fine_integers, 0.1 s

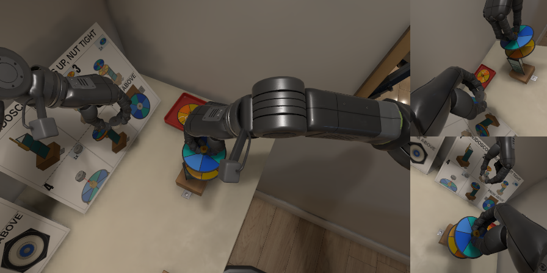R 473 -33 226, 0 1 -100, 79 62 1, 8, tips 15 34 124, 24 57 125, 6 57 125, -10 43 56, -22 42 51. L 597 124 243, 0 0 -100, -26 96 0, 18, tips 15 -31 124, 23 -64 125, 6 -63 125, -10 -43 56, -22 -42 51. Base. Camera 256 49 691, 46 -18 -87, -37 -93 -1
47339,-3326,22582,-13764,-28217,-186,834,1459,3369,12388,2433,5710,12527,579,5696,12484,-979,4267,5577,-2205,4214,5074,59721,12436,24326,4193,-31133,-25,1779,1476,-3089,12394,2296,-6424,12490,565,-6312,12457,-990,-4282,5599,-2197,-4201,5060,0,0,0

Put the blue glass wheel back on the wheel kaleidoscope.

47315,-3317,22074,-13773,-28226,-313,0,1633,4663,12000,2167,5004,12260,565,5120,12235,-994,4212,5632,-2160,4174,5104,59719,12433,24336,4193,-31133,-26,313,1505,-4377,12003,2261,-5710,12323,594,-5718,12260,-1001,-4304,5596,-2164,-4203,5049,7,-9,-1
